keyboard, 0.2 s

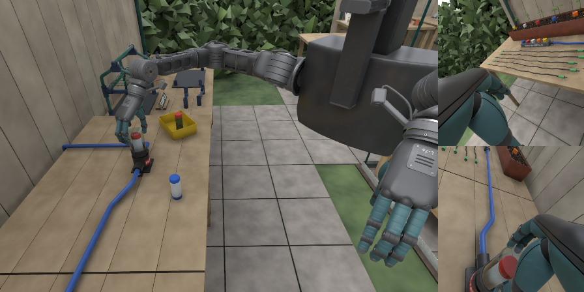R -296 474 752, 1 100 1, -53 1 -85, 63, tips 15 8 124, 24 86 126, 7 86 126, -10 40 66. L 236 331 263, -13 99 -3, 53 9 84, 96, tips 15 12 123, 21 -106 124, 4 -106 125, -13 -107 122. Camera 614, -1 57 82, 100 1 0

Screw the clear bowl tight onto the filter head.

R> q19 x1
